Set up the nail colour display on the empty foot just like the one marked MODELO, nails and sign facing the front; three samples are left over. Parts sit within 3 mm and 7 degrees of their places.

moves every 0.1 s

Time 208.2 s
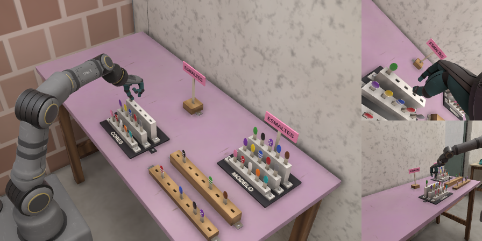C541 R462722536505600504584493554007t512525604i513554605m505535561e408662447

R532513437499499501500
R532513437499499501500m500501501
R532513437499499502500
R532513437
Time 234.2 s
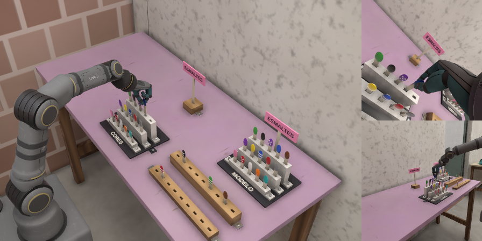C541 R468723533505600503584494554000t513534605i514547605m505538554e409662447

hold
R500500499501501500500
R499500498502502500500
R499502497503503500500
R499504498
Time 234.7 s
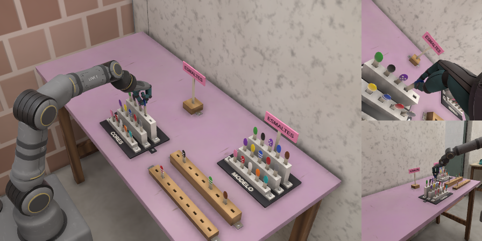C541 R468724532505600505585493553000t513534605i514547605m505538554e408662446

R500506499
R500507500
R501507499
R501507499
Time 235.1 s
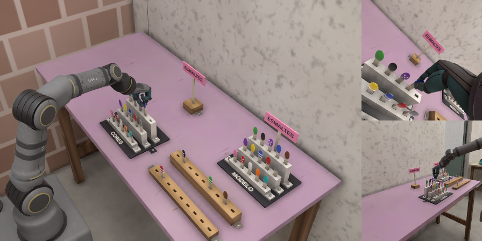C541 R468726532505600506585493552000t513534605i514547605m505538554e408662446

R501507499t502507498
R501507500
R501507500
hold
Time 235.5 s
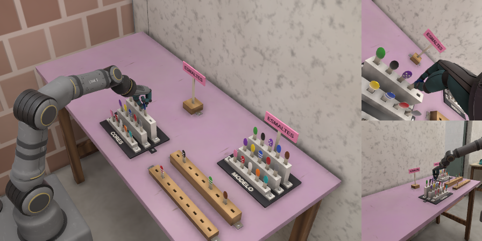C541 R468728532505600506585493552000t513534605i514548605m505538554e409662447

hold
hold
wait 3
R501500499
hold
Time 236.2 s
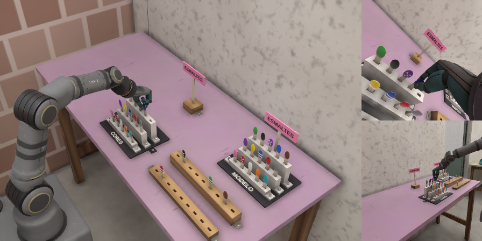C541 R468729532505600506585493552000t513534605i514548605m505538554e409662447

hold
R501500499
hold
hold
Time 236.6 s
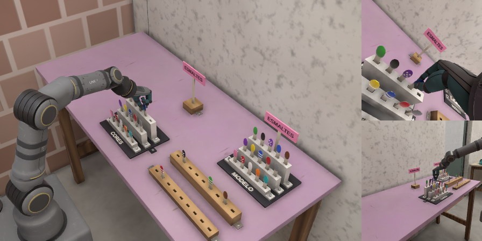C541 R468729532505600506585493552000t513534605i514548605m505538554e409662447

Rt501505498i500495498
R501499500t500501500i500499500
Rt500499500i500501500
Rt500499500i500501500
Rt500498500i500502500
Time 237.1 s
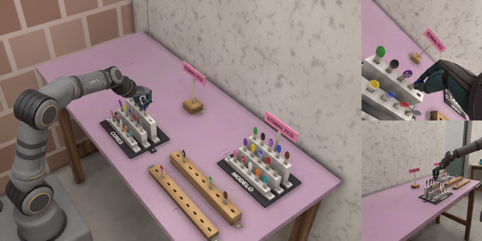C541 R468729532505600506585493552000t513532605i513549606m505538554e409662447

R501498499t500498500i500503500
R501491499t500493500i499506500m500500501
R502483498i499504500m500501503
R506477493m500499505
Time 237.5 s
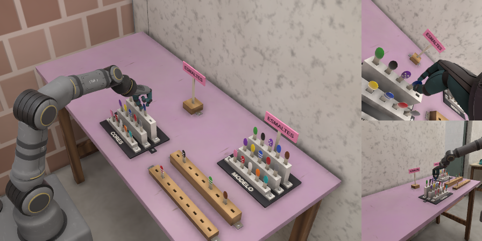C541 R468726532505600506585493552006t513527605i513553606m505538555e408662446

R512475484m500499504
R523483470m500500502
R533494456m500500502
R540505447499499501500
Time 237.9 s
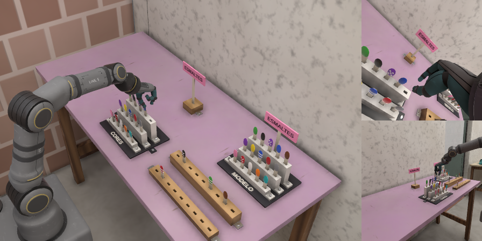C541 R474721524505600506585493552008t513525605i513554606m505537559e407660442

R543510443m500500502
R543512442498498501500m500500502
R543513442
R544513442498498501500
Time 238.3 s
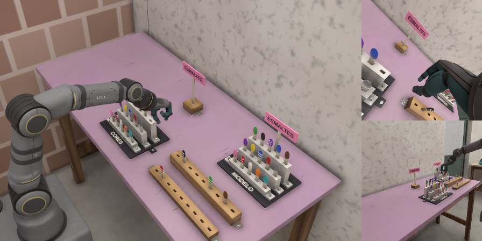C541 R487724506504600505584494553008t513525605i513554606m506537562e407660438

R544513443
R544513443498498501500
R544512442
R544512442498498501500
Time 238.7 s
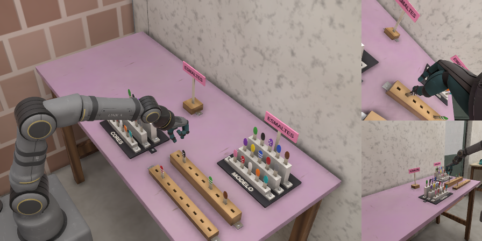C541 R501728487502600503583496555008t513525605i513554606m506537562e412661436

R544510442499498501500e529509485
R544509442498498501500
R544508442499498501500
R544507442498498501500
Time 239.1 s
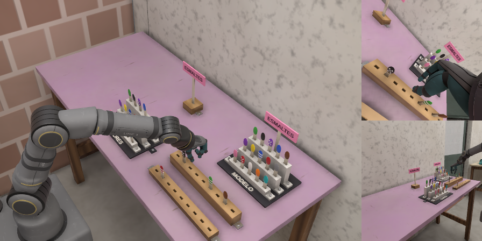C541 R514731471501600502582498557008t513525605i513554606m506537562e422664431

R544506443
R543504443
R541503446
R534502455
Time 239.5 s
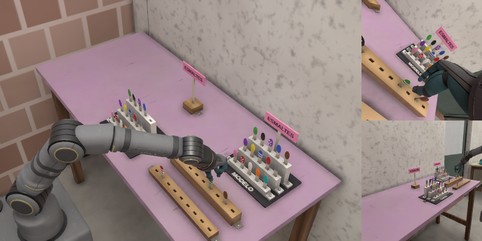C541 R529733450500600500581500558008t513525605i513554606m506537562e433671425

R525502467500500500500
R514501481
hold
R502500497
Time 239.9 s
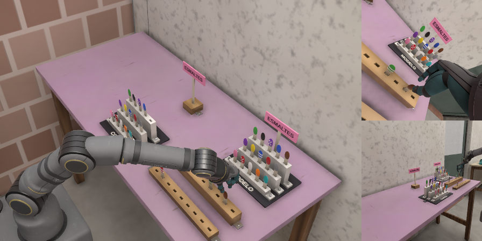C541 R536734441499600500581500558008t513525605i513554606m506537562e439676422

hold
hold
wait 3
R499499501
hold
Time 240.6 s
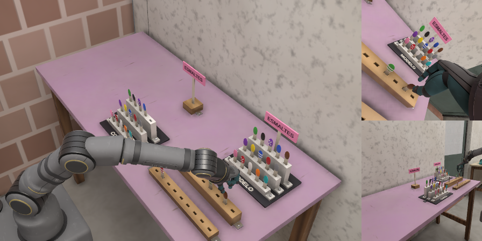C541 R536734441500600500581500558008t513525605i513554606m506537562e439676422

hold
R500500501
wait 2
R500503500
R500507500
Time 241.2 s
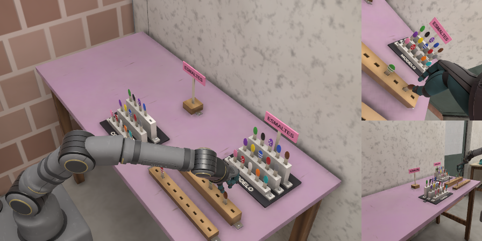C541 R535734442500600500581500558008t513525605i513554606m506537562e439675422

R500514500500499500500
R501519500t500504500i501496500
R501520500t500506500i501494500
R501516500t500506500i501494500
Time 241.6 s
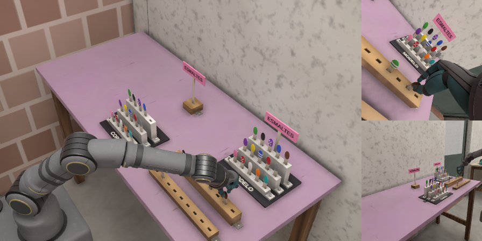C541 R536740441500600500581500559002t513529605i513550606m506537562e440676421

R500510500t500506500i501494500
Rt500506500i501494500
Ri501494499
R500498501t500505498i500494498
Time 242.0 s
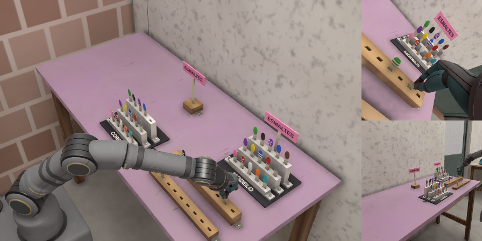C541 R536741441500600500581500559000t513532606i514546606m506537562e440677421

R500492501t501508496i501492496m500500497
R499483502i501493497
R490474507t501510497i502491497
R480471515m500500497
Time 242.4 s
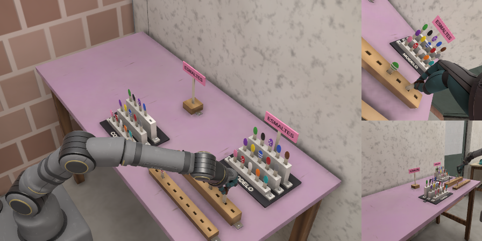C541 R534736443500600500581500559000t513533605i514546606m506537559e439676422

R465474528
R455481539
R449488548500500500500i501490497m500500497
R448492551500501499500
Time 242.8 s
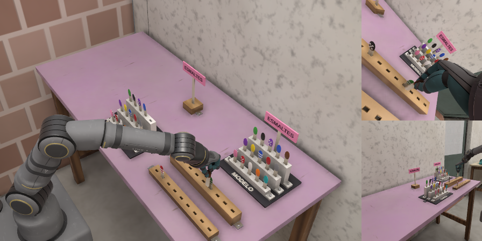C541 R520730455501600500581499559000t512533605i515546606m506537556e427666426

R449493553
R451493554501501499500
R452494556501501500500
R454494557501502500500
